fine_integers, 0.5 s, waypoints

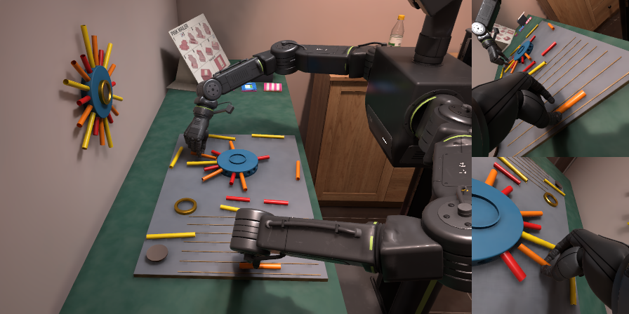R 614 -130 34, 0 -1 -100, 39 92 -1, 0, tips 13 30 104, 14 48 106, 6 37 56, -8 35 50, -18 35 45. L 447 300 44, 0 0 -100, 0 100 0, 9, tips 13 -24 104, 13 -55 106, 6 -37 62, -9 -34 55, -18 -32 50. Base. Camera 480 808 635, 2 -84 -55, -100 -2 0
61370,-13047,3372,-6198,-30789,84,0,1282,2994,10441,1368,4788,10566,563,3703,5597,-822,3500,4971,-1805,3456,4474,44734,30045,4364,-17,-31389,68,950,1268,-2366,10431,1267,-5499,10584,560,-3653,6212,-855,-3388,5512,-1811,-3245,4961,0,0,0

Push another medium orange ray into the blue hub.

60966,-13240,3324,-6198,-30786,67,11,1340,3559,10286,1419,4179,10317,557,3698,5617,-826,3510,4962,-1781,3459,4462,44792,29835,2906,-20,-31468,-48,933,1271,-2465,10430,1264,-5245,10533,555,-3667,6173,-860,-3379,5516,-1784,-3248,4961,-9,11,1
